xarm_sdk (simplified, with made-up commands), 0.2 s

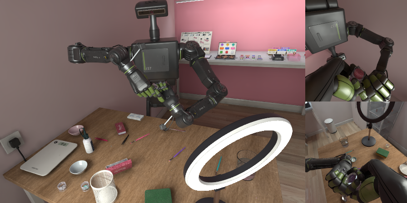R 445 15 288, -49 40 -77, 85 41 -33, 15, tips 14 25 125, 15 68 126, 6 43 74, -10 41 66, -21 39 59. L 448 12 332, 25 -50 83, 95 29 -11, 0, tips 22 -34 122, 18 -48 122, 6 -46 59, -11 -44 55, -22 -42 50. Base. Camera 1202 111 621, -89 -12 -45, -10 99 -8
right.set_servo_cartesian([444.8, 15.1, 288.5, -156.9, -32.7, 102.7])
right.set_gripper_position(136)
right.move_thumb(14.3, 25.4, 125.1)
right.move_index(14.5, 68.0, 125.7)
right.move_middle(6.4, 43.4, 73.8)
right.move_ring(-9.8, 40.6, 66.0)
right.move_little(-21.5, 38.9, 59.5)
left.set_servo_cartesian([447.9, 11.5, 331.8, -7.5, 33.3, -77.3])
left.set_gripper_position(0)
left.move_thumb(22.1, -34.1, 122.2)
left.move_index(18.0, -48.0, 121.7)
left.move_middle(5.9, -45.6, 59.2)
left.move_ring(-10.6, -43.7, 55.3)
left.move_little(-22.4, -41.7, 50.4)
base.move(0.0, 0.0, 0.0)

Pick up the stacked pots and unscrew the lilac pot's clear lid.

right.set_servo_cartesian([440.9, 18.1, 284.5, -156.8, -32.6, 102.8])
right.set_gripper_position(113)
right.move_thumb(15.2, 24.8, 124.8)
right.move_index(15.5, 61.0, 125.7)
right.move_middle(6.3, 44.2, 75.0)
right.move_ring(-9.8, 40.6, 66.1)
right.move_little(-21.4, 39.4, 59.2)
left.set_servo_cartesian([448.6, 10.6, 333.0, -7.6, 33.0, -77.2])
left.move_thumb(21.4, -71.0, 102.8)
left.move_index(23.8, -18.7, 102.4)
left.move_middle(6.4, -45.0, 62.9)
left.move_ring(-10.8, -44.0, 55.0)
left.move_little(-22.0, -41.6, 50.5)
base.move(0.1, 0.0, 0.0)
